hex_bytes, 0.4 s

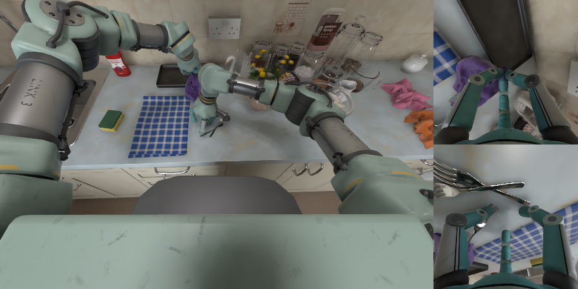R -62 551 416, -21 98 1, -87 -18 -47, 53, tips 0 -35 147, 30 17 147, -30 18 147. L -110 454 650, 1 82 57, -17 -56 81, 2, tips 0 4 146, 8 -6 147, -7 -9 144. Base. Head 0 60. Camera 1484, 0 87 50, 100 0 0

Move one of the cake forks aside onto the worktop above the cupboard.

8008008008008008009FA8008008008008008008008008007D9808801800800800AE8800800800800800800800800800800800800800800
